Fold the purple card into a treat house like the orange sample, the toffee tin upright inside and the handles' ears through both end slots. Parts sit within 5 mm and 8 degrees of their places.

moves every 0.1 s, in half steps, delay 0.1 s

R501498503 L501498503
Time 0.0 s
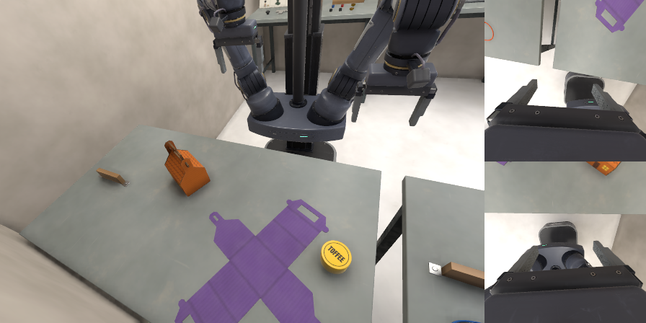C546 R484575416500600500405500532110e463543486 L566592358500600500405500532110e597546430

B503503497
B511512489
R501500498 B523523478
B532532470
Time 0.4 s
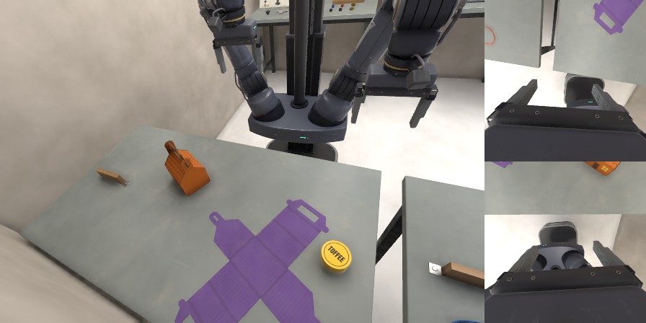C546 R484574414500600500406500534110e464543484 L565592355500600500406500534110e597546426

B538537465
B539538463
L499498502 B537536465
B530530470
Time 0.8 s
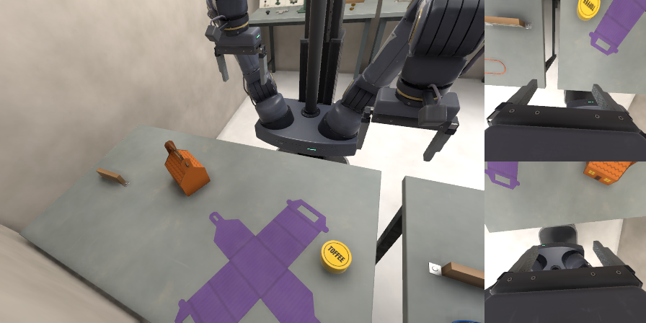C546 R486575398500600500410500544110e473543472 L560592331500600500410500544110e599546401

B521521479
B511511489
hold
hold
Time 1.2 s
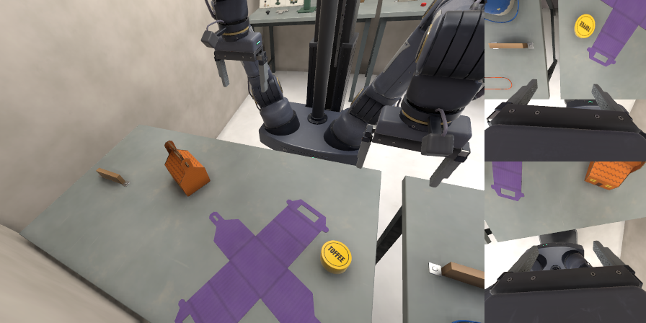C546 R486575391500600500413500549110e478543464 L556592320500600500413500549110e599546385

hold
hold
hold
hold
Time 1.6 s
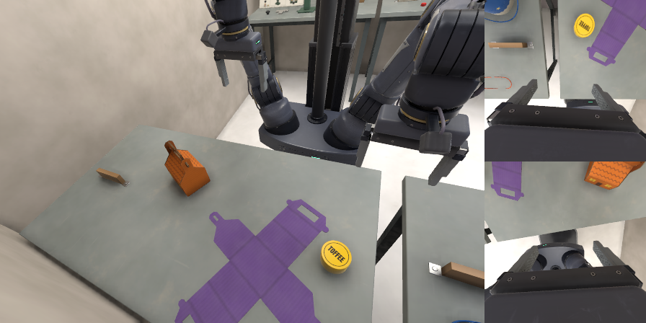C546 R486575391500600500413500549110e478543464 L556592320500600500413500549110e599546385

hold
R493512488500512500484 L493506496499506502495
R484530470500526500474 L485516490498514503491
R473552448500544500500 L476530482497526505500
R462566431500560500463 L469538474494536508487
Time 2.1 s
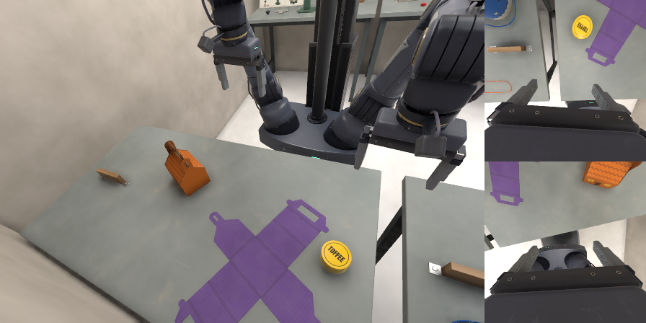C546 R484578388500600500417500556110e478543462 L555594319499600499415499553110e598547384

R458574423500570500500 L464544471494538508500
R456578419499576502474 L462544470493540510497
R457576420497578501500 L462542470493540510500
R457576420497580501489 L461542471493540510496
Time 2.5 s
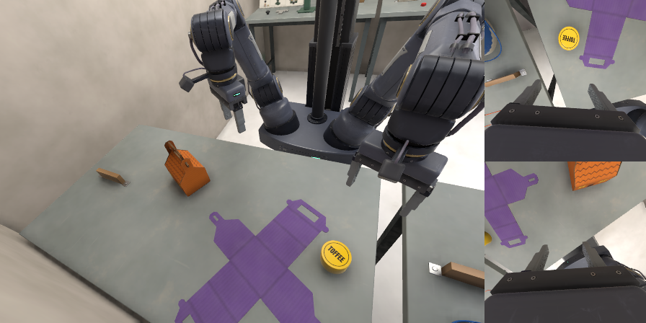C546 R475594371500600501455499589063e477545449 L547603313492600497433497575094e596549379

R457576420498580499500 L461544471493540510500
R457576420500580500490 L463544473493542510497
R457576420499578502500 L463542473494540508500
R457578418497578501497 L461542471494540508500
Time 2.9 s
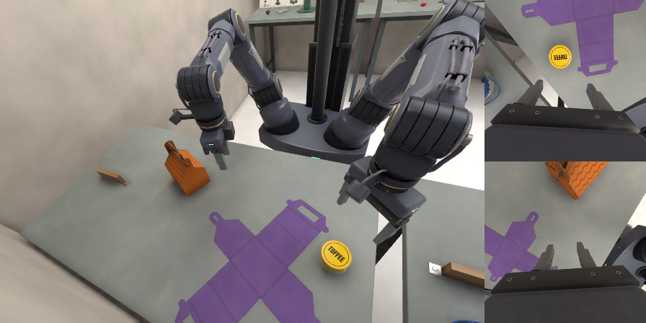C546 R466611354501600501514499599042e477552431 L539613306484599496460497592087e594553372

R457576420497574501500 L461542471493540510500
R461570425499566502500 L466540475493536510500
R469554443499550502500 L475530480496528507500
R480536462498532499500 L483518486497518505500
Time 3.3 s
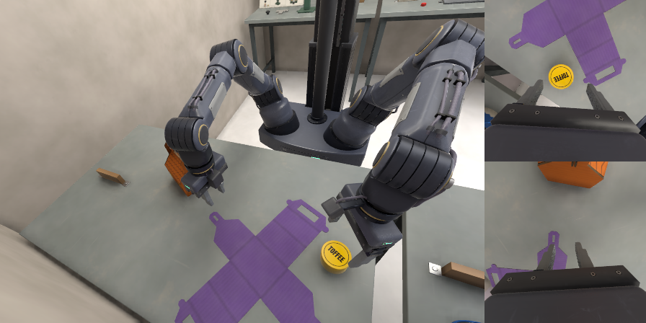C546 R457628336500600501564500577039e477565412 L530623299476597498489499599087e591559364

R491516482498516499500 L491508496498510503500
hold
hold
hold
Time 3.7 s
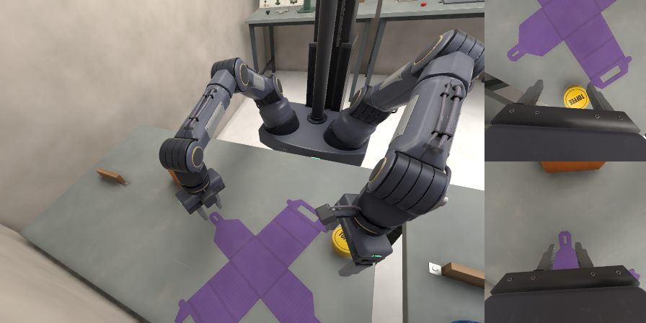C546 R454633331500600501575499566039e476572406 L528626297474597499498500600087e590561361

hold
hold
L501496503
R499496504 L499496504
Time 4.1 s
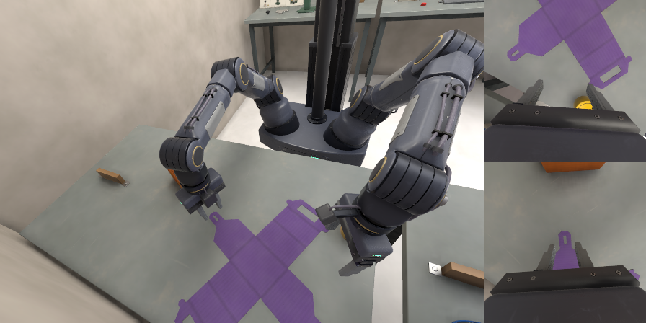C546 R454633331500600500575500566039e476572406 L528626297474597499498500600087e590561361

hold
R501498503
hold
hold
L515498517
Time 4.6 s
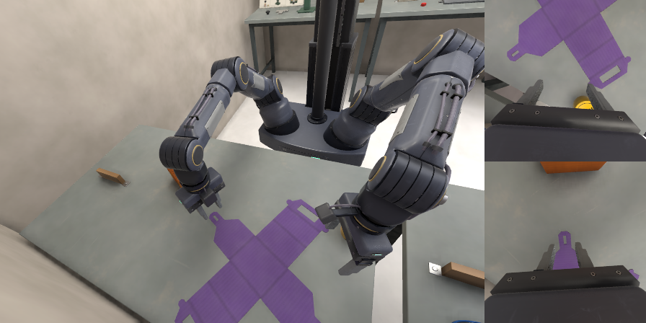C546 R454632331500600500575500566039e476572406 L528626298474597499498500600087e590561362

L533498534
R501500503 L555498554500500500500
R501500503499502502500 L568498568
R501500503 L560498562
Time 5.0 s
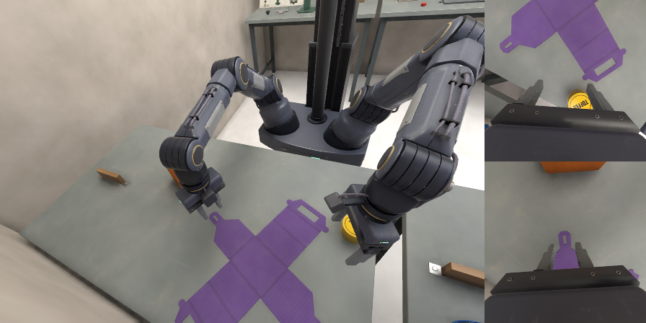C546 R454632331500600500575500566039e476572406 L534626304474597499497500600087e596556367

L541498542503500499500
R499502502 L520500521
hold
hold
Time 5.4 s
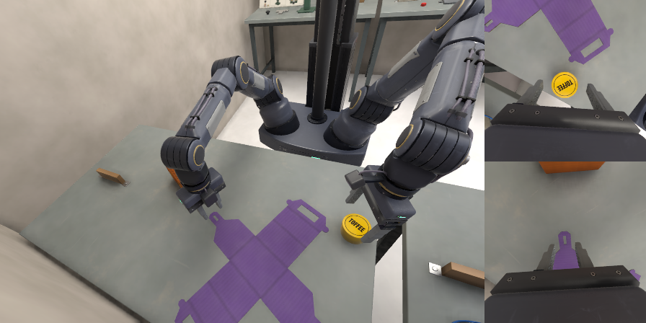C546 R454633331500600500576500566039e476571407 L544626314474597500497499600087e604551376

hold
R502512501 L501514503498500499495
R502526501 L501530503
R499538502 L501544503
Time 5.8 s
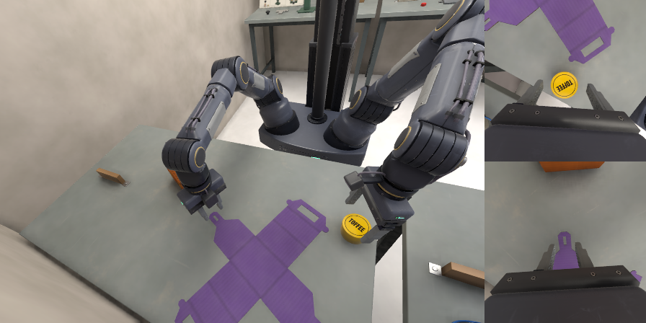C546 R454635331500600500575500566039e476571406 L544628314475597500497500600087e604551376

R499538502498498499495 L502548501
R499530502 L502546501
R501516503500500500500 L499532502497500501495
R501508503500500500495 L499514502
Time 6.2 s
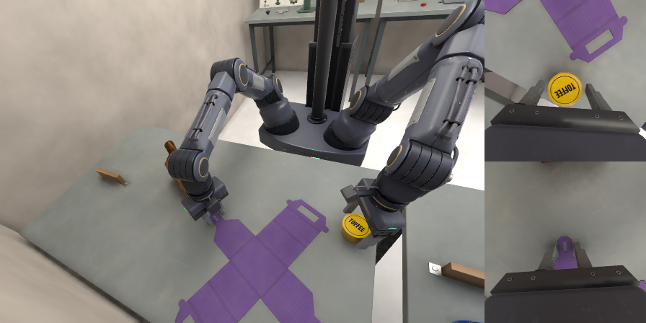C546 R454642331500600500575500566034e475572406 L544639314474597499497500600077e603553373

R501502503500500500500 L501502503500500500495
R499504502500500500495
L499498502500500500495
L499498502
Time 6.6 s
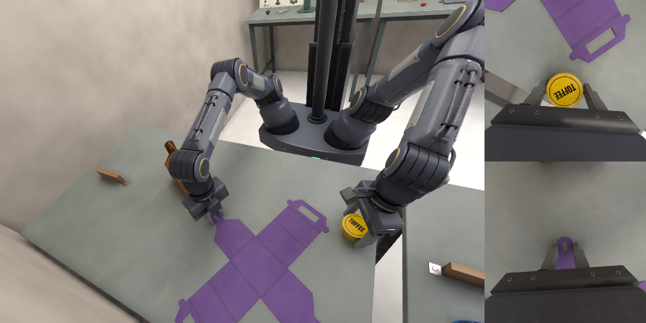C546 R454642331500600500575500566030e475572406 L544639314474597499497500600067e603553373

L499498502500500500495
R499502502500500500495
L499498502500500500495
hold
L501498503500500500495
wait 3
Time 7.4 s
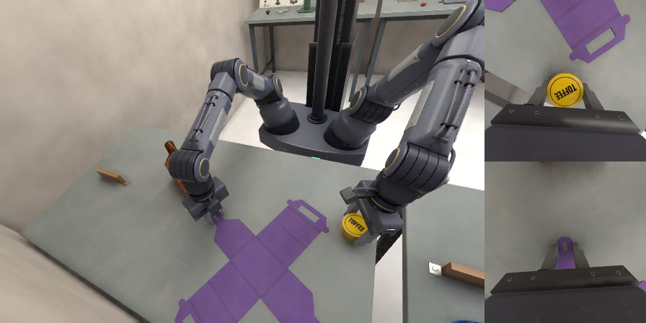C546 R454642331500600500575500566029e475573406 L544639314474597499497500600063e603553373

R501502503 L499494502
R503502507 L498488503
R507500519 L493478507
R513500531 L491470510
R519498544 L488466518
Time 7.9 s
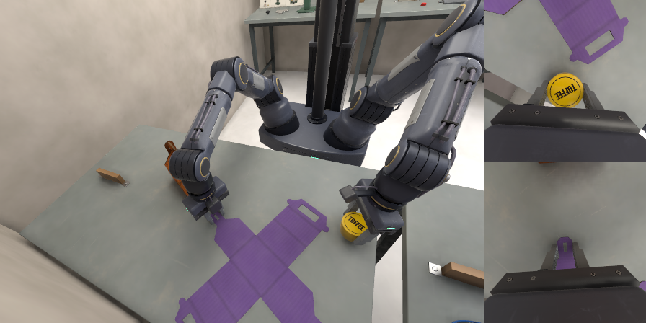C546 R455642332500600500575500566029e476571407 L544637314474597499497500600063e603553374

R524498557 L482468524
R529498568 L468478536
R532498575 L459486547
R532498577 L450492556
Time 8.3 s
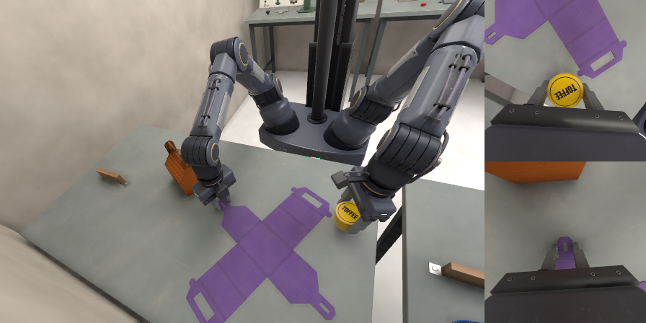C546 R460642343500600500575500566029e477561417 L539631319474597499497500600063e603551377

R534498578e501458563 L443496563
R533498576 L443500563
R534498578 L442500565
R534498578 L442498565
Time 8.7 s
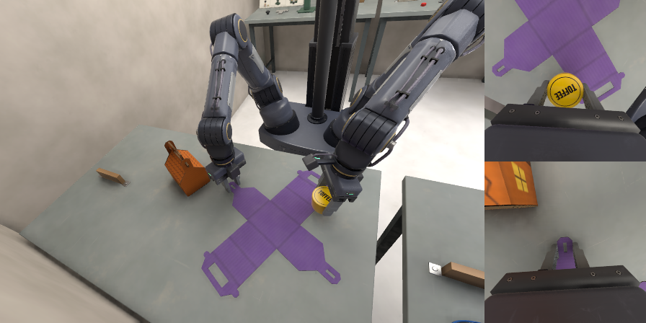C546 R467642360500600500575500566029e478551431 L527631332475597499497500600063e600549380

R533498576 L445500564
R530500573 L448504559
R531500569 L451508554
R526500558 L461512544
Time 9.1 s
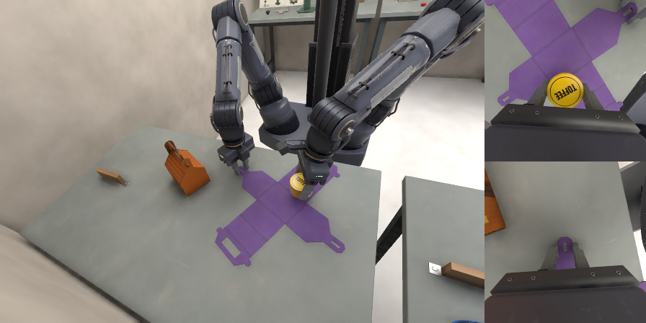C546 R474642376500600499575500566029e480545445 L515631345475597499497500600063e595548381

R521500548 L469516535
R515500532 L482514524
R509500518 L489508517
R506500509 L494502508
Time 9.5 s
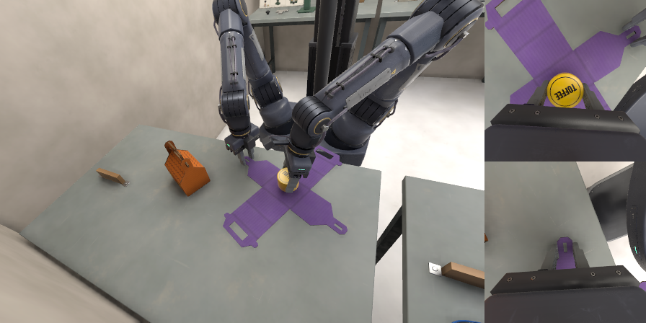C546 R478642387500600500575500566029e480543454 L508635353475597499497500600063e590548380

R502500504
hold
hold
L501508498
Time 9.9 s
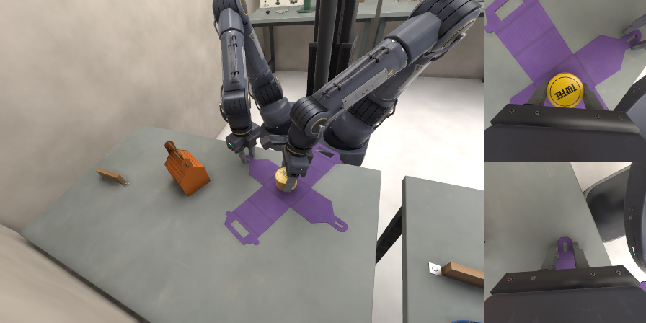C546 R479642387500600500575500566029e480543454 L507635354474597499497500600063e590548380

L501516498
L500516500
L500512500500500500517
L502508501
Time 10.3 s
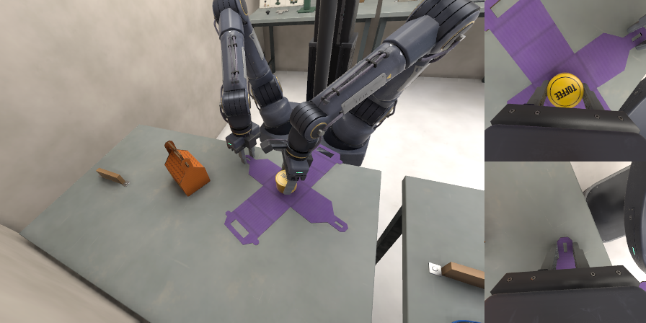C546 R479642387500600500575500566029e480543454 L507638353474597499497500600063e589549379

L502502501
hold
hold
hold
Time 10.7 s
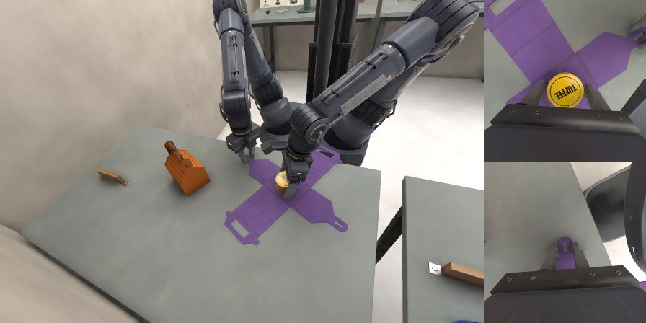C546 R479642387500600500575500566029e480543454 L507639353475597499497500600080e589549379

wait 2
L500480500
L503460499498502499500
L515446488497512498500
L530446470497524493481
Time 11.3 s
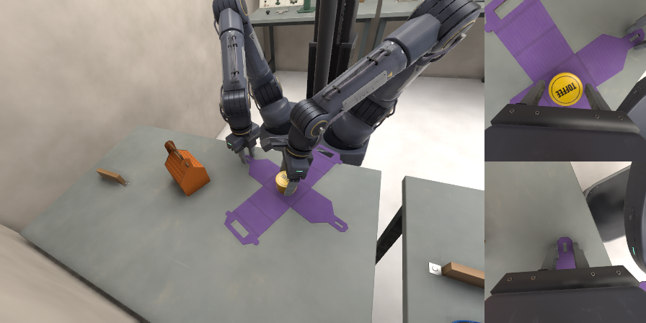C546 R479642387500600500575500566029e480543454 L508635353475597499498500600080e590548380

L550462447496540488500
L564482430493554486463
L571502423492560483500
L574512419492562483460
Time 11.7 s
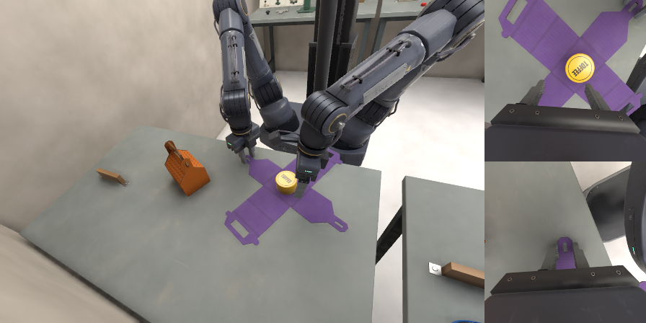C546 R479642387500600500575500566029e480543454 L519627340484599502532503595073e594550377

L571520423492560483473
L570522424492558483500
L554518442495544487500
L533510462496528492500
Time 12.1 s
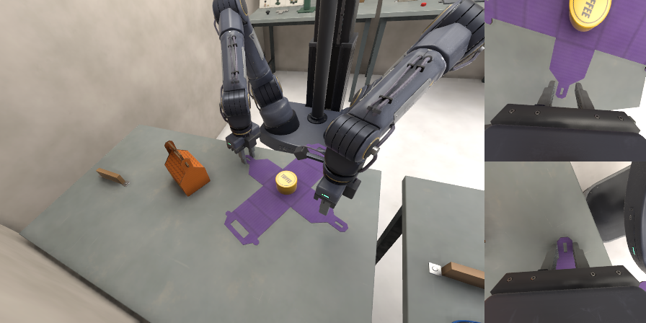C546 R479642387500600500575500566029e480543454 L533631325496600502566501575039e595553371

L517504482496516495500
L506500494
hold
hold
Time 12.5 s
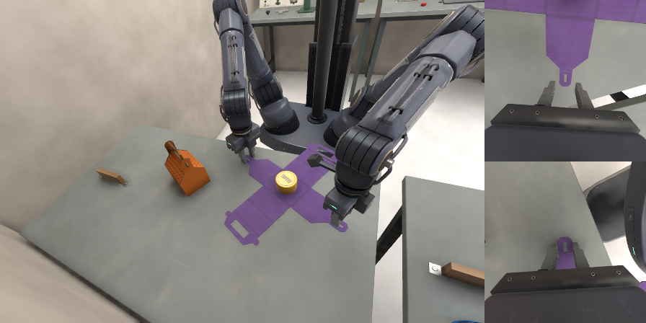C546 R479642387500600500575500566029e480543454 L538632319500600500576500565039e595555369

L501514503
L501530503499498502500
L501540503
L501538503500498500495
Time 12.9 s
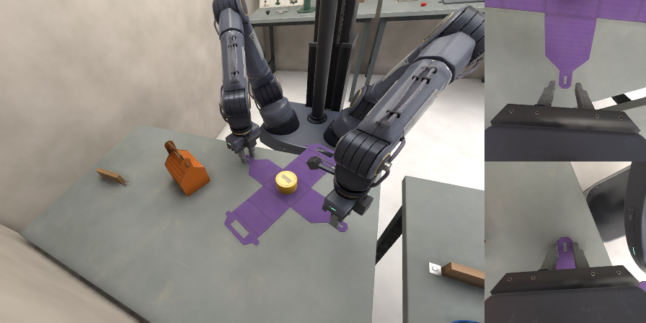C546 R479642387500600500575500566029e480543454 L538636319500600500576500565039e595555369

L499530502
L499520502
L502508501
L502502501500500500495
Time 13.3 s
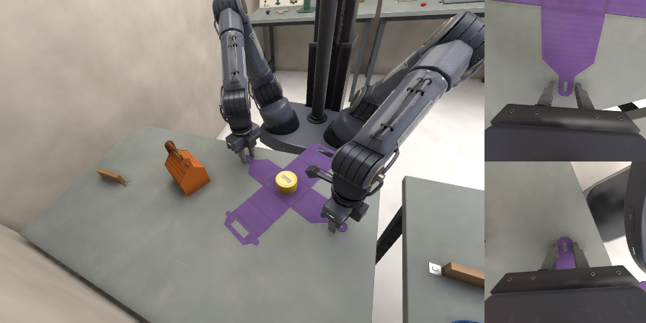C546 R479642387500600500575500566029e480543454 L537642320500600500575500566035e594557367

hold
L500500500499500502495
hold
L500500500500500500495
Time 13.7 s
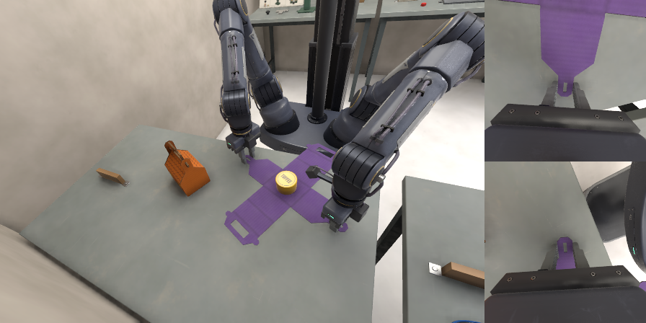C546 R479642387500600500575500566029e480543454 L538642320500600500575500566029e594557367

hold
hold
R502492501506502506500 L499490502492500494500
R502482501512500511500 L501480503486500488500
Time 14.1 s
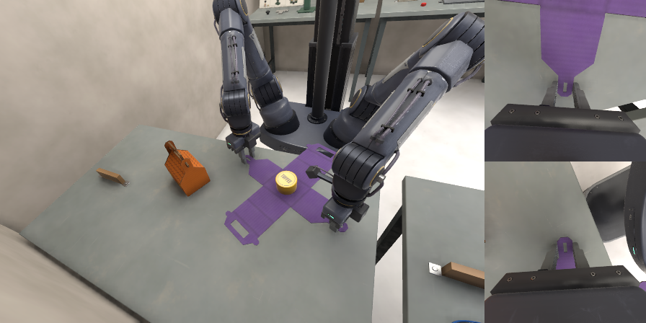C546 R479642387500600500575500566029e480543454 L538642320500600500575500566029e594557367

R499476494517496514500 L503474509483496486500
R495474489518492517500 L508472517481492485500
R490472479516484516500 L512470525484486484500
R486470471513478513500 L515470534487478487500
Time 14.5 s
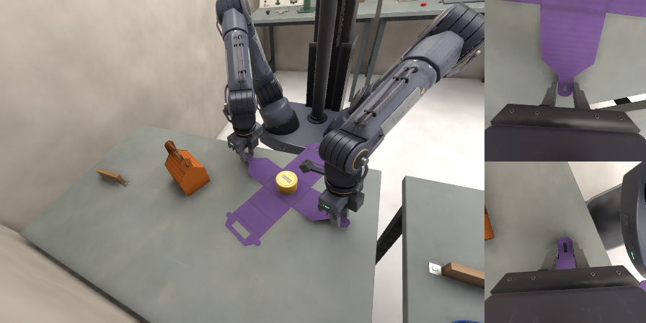C546 R478638386489599512573500568029e483543449 L539638321511599487573501569029e592553372

R484466463506472509500 L516466544493472493500
R486464457501468503500 L516464552499468497500
R489464452497466498500 L512464557503466502500
R493464447494464494500 L507464561504464508500
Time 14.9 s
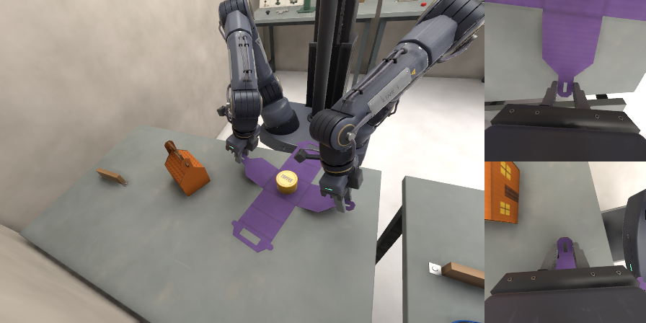C546 R474630378478596515556500583030e485545441 L543630330522596484555501583030e594548380

R498464446493462488500 L502464562507464512500
R504466447495462487500 L497466561508464513500
R510468449495462487500 L491468559507462514500
R516470451493464486500 L485470558504462515500
